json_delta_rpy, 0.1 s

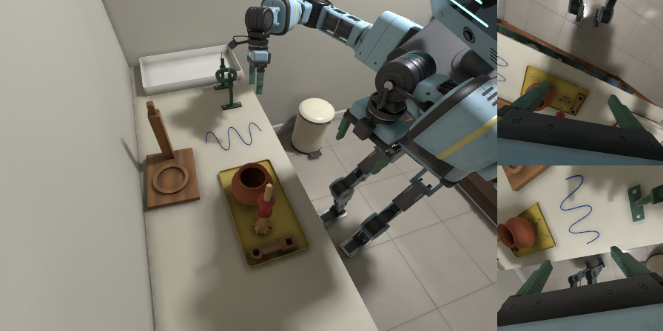R 440 -455 191, 20 31 -93, -30 -88 -36, 110. L 432 -2 300, 0 0 -100, 0 100 0, 110. Base. Camera 861 181 765, -31 -49 -82, -86 51 3

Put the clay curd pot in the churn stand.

{"right": {"position": {"x": 10.9, "y": 10.8, "z": -11.1}, "rotation": {"roll": 0.8, "pitch": -0.2, "yaw": 1.1}}}
